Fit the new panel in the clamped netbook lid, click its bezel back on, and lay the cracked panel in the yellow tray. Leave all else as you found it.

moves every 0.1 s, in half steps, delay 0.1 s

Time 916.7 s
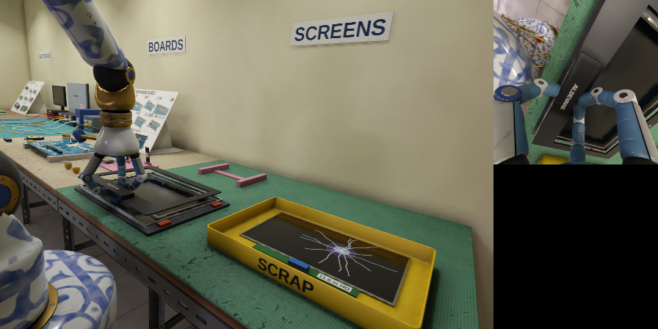C514 R433557392498600507564496577020t500468633i507509629m494509628e424448323

R503510502499504497500
R502516501
R502518501
R501518498501500498500
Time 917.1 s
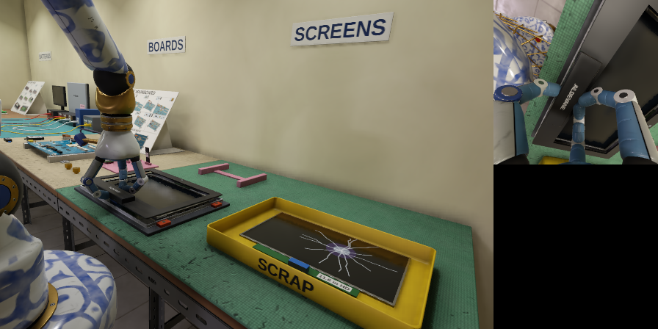C514 R434560392499600507565495576020t500468633i507509629m494509628e424448324

R501516498
R500514500
R500518500
R500526500
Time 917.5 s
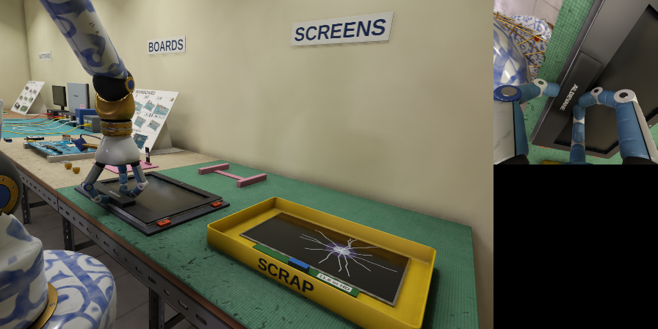C514 R434562392500600508565494576020t500468633i507509628m494509628e425448326

R501534498t500527485i484486483m514486484
R501532498
R501530498
Rt500525490
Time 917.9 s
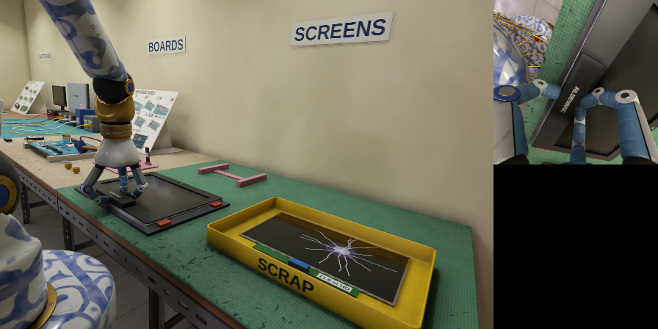C514 R434563392500600507565495576021t500470629i508511627m494511626e425448328

hold
R502526501
R502516501
R502506501
R502500501
R502496501
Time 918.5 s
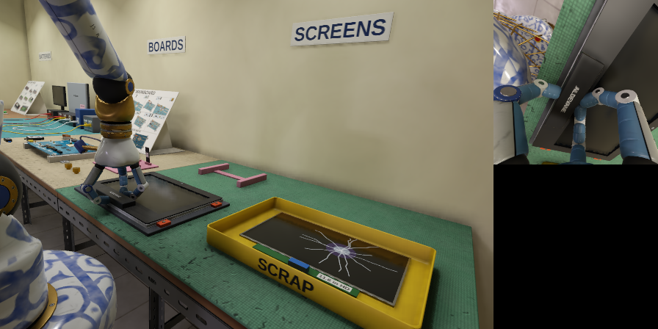C514 R434563392500600507565495576021t500470630i508511627m494511627e425449327

Rt500524488i484484482m514484483
R502498501
Rt500525486i484484481m515483482
hold
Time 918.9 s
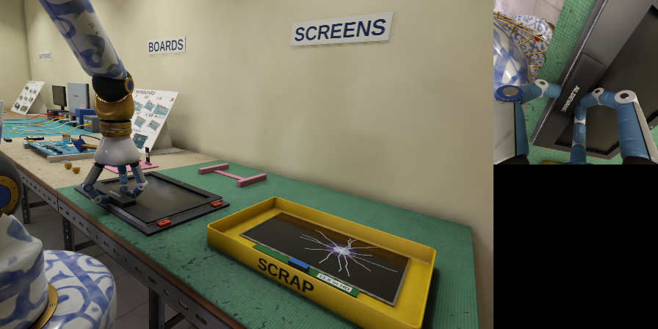C514 R434562392500600507565495576021t500470632i507511629m495511628e425448326

hold
R502494501
R502488501
R502482501
R502480501
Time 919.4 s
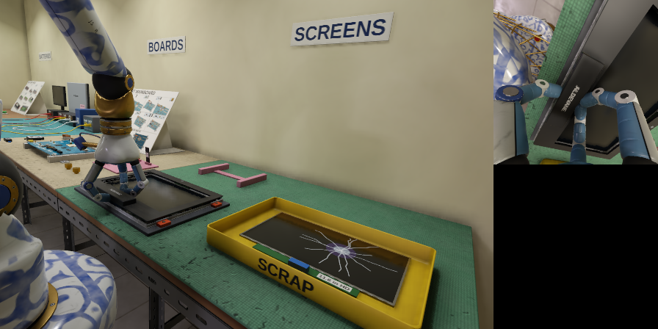C514 R434561392500600507565495576021t500471632i507511629m495511628e424448325

R502480501
R500484500
R500492500
hold
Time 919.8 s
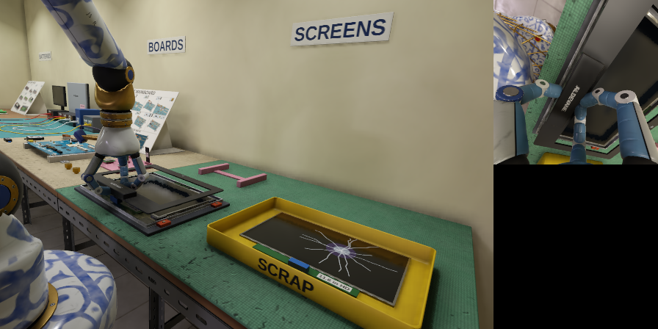C514 R434557392500600507565494576021t500471632i507511629m495511628e424448323

hold
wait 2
R498508499
R496518495498500499500
R498522496
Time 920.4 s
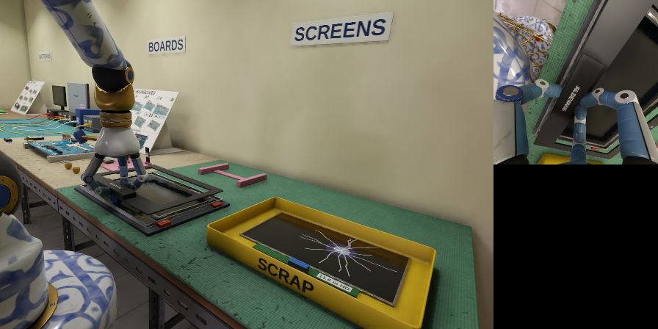C514 R434558392500600507565495576021t500471632i507511629m495511628e424448323

R498520499t500524485i485484481m514483482
R500516500
R500514500
R500514500
